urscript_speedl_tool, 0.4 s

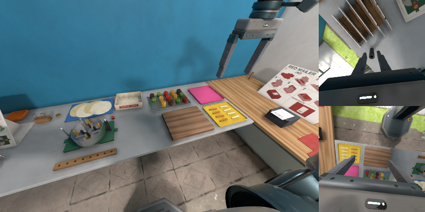R 301 180 408, 0 100 0, -96 0 -28, 128. L -786 526 138, 0 100 0, 23 0 97, 40. Base. Camera 600, 0 66 75, 100 0 0

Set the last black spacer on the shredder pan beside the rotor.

speedl(in_tool([0.000, 0.000, 0.000, 0.00, 0.00, 0.00]), a=5) # right
rq_move(0) # right
speedl(in_tool([-0.001, -0.001, -0.020, 0.00, 0.00, 0.00]), a=5) # left
rq_move(255) # left
set_base([0.000, 0.000, 0.000])
